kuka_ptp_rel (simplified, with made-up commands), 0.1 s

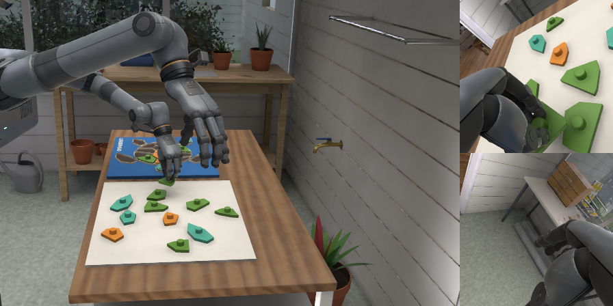R joints 92 60 -57 38 -123 85 -141, 739 -431 1230, 0 0 -100, 69 -72 0, 96, tips 17 -13 122, 29 106 123, 6 107 125, -18 107 121. L joints 19 73 -36 119 70 -45 -5, 529 230 882, 1 0 -100, -67 74 -1, 11, tips 17 -33 123, 25 -60 125, 6 -60 124, -13 -42 57. Torso joints 678. Base. Camera 870 -1325 1560, -8 93 -35, 99 10 4

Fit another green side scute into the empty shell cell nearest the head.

R: PTP_REL {A1 0.00, A2 0.03, A3 0.00, A4 0.08, A5 0.00, A6 0.03, A7 0.04}
L: PTP_REL {A1 -0.74, A2 1.83, A3 2.09, A4 -2.90, A5 8.64, A6 -1.05, A7 -9.90}
L: GRIP(0.0)
